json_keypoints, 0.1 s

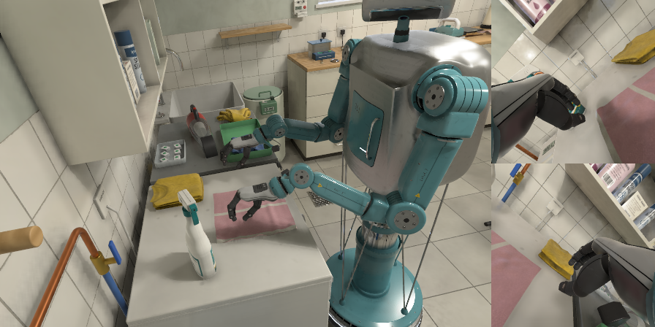R 559 -148 951, 47 0 -88, 88 0 47, 40, tips 15 19 125, 21 74 125, 4 74 125. L 559 149 950, 47 0 -88, -88 -1 -47, 20, tips 16 -28 124, 22 -64 126, 4 -63 126. Base. Camera 562 820 1555, -5 -84 -53, -99 12 -10
{"right": {"points": [502.0, -147.8, 1056.9, 532.4, -147.7, 937.0, 585.1, -147.6, 965.4], "thumb": [15.3, 19.3, 124.5], "index": [20.9, 74.0, 125.4], "middle": [4.2, 74.3, 125.3]}, "left": {"points": [503.0, 148.9, 1056.0, 541.8, 148.8, 940.7, 577.0, 149.1, 959.5], "thumb": [15.7, -28.5, 124.5], "index": [21.8, -63.5, 126.4], "middle": [3.8, -63.4, 125.8]}, "base": [0.0, 0.0, 0.000]}

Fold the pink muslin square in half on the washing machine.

{"right": {"points": [524.6, -131.9, 1052.6, 541.4, -131.5, 930.0, 598.0, -131.0, 952.9], "thumb": [15.4, 18.3, 124.5], "index": [20.8, 74.3, 125.3], "middle": [4.2, 75.2, 125.2]}, "left": {"points": [525.2, 143.6, 1053.8, 540.9, 143.5, 930.8, 598.8, 144.0, 954.0], "thumb": [15.5, -16.9, 123.5], "index": [20.8, -75.5, 125.4], "middle": [4.0, -73.7, 125.5]}}
